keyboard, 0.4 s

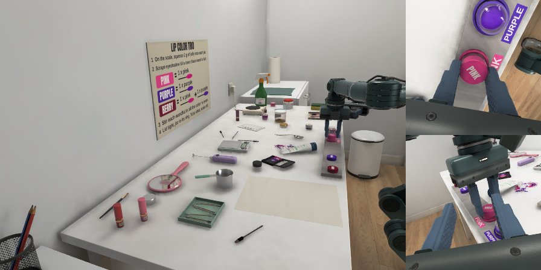R 630 345 1212, -70 0 -72, -72 1 70, 46. L 534 415 1137, 0 100 0, 94 0 -33, 33. Base. Camera 458, -2 32 95, 100 5 0

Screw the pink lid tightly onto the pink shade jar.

L> z11
